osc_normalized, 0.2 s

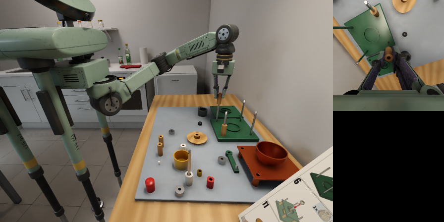R 746 56 178, 0 0 -100, -92 39 0, 18. Base. Camera 551 -617 429, -7 89 -45, 100 6 -4

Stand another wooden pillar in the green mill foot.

[0.000, -0.002, -0.192, 0.000, 0.000, 0.000, 0.87, 0.000, 0.000, 0.000]
